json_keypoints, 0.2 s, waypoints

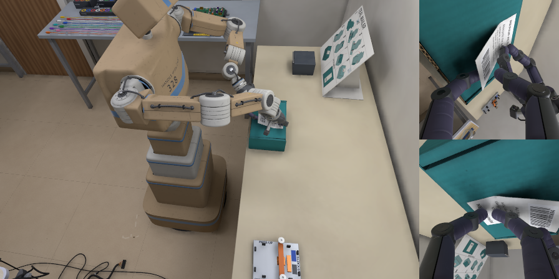R 528 -34 893, 20 47 -86, -93 38 -1, 5, tips 0 -10 145, 0 11 147. L 455 -14 911, 62 -47 -63, 71 0 71, 15, tips 0 15 146, 0 -16 147. Base. Camera 457 -879 1822, -17 60 -78, 98 17 -9
{"right": {"points": [504.4, -89.9, 996.5, 539.3, -38.5, 893.1, 516.3, -29.1, 892.9], "thumb": [0.0, -10.2, 145.2], "index": [0.0, 11.2, 146.6]}, "left": {"points": [379.9, 41.6, 986.3, 467.0, -14.5, 923.3, 442.6, -14.4, 898.9], "thumb": [0.0, 15.0, 146.1], "index": [0.0, -16.1, 146.8]}, "base": [0.0, 0.0, 0.000]}

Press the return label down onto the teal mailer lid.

{"right": {"points": [503.4, -90.0, 990.9, 537.9, -39.0, 887.1, 513.5, -29.3, 887.1], "thumb": [0.0, -12.2, 146.3], "index": [0.0, 9.2, 146.7]}, "left": {"points": [366.9, 53.3, 981.8, 452.7, -14.2, 927.8, 423.9, -14.2, 898.0], "thumb": [0.0, 18.1, 146.2], "index": [0.0, -20.1, 146.8]}, "base": [-0.1, -0.1, 0.000]}
